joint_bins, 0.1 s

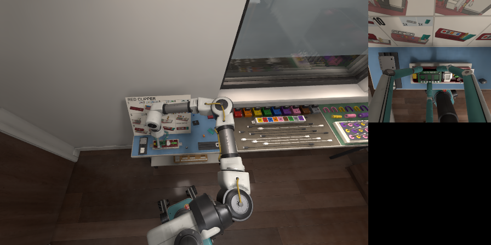R joints 102 27 -111 90 -82 73 21, 529 -31 41, -2 1 -100, -76 -65 0, 46, tips 0 -28 199, 25 14 199, -27 15 200. Torso joints 309. Base. Head -22 60. Camera 99 -31 1014, 46 -19 -87, -38 -92 0

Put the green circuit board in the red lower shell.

128 128 128 128 128 128 128 62 128 128 128 128 128 128 128 128 128 128 128 128 128 128 128
